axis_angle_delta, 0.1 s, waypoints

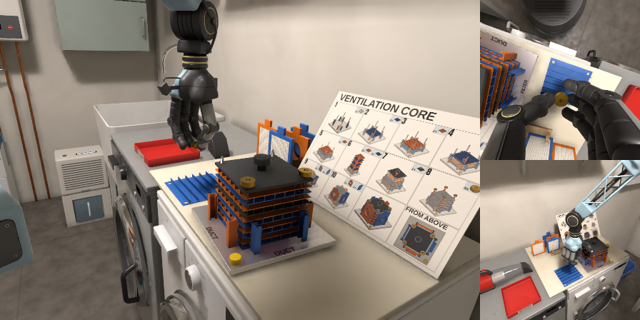R 599 56 160, -1 0 -100, 6 100 0, 21, tips 0 -20 175, 30 14 176, 0 24 179, -30 15 176. Base. Camera 92 -519 402, 71 60 -36, 65 -76 3

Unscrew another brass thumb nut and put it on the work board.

position: 1.6 4.3 -2.4; rotation: 0.00 0.00 -1.00 26.9; gripper: 0.7; thumb: 0.0 0.8 -0.3; index: 0.0 0.0 0.0; middle: 0.0 -1.2 -0.4; ring: 0.0 -0.1 0.0
base: 0.0 0.0 0.0
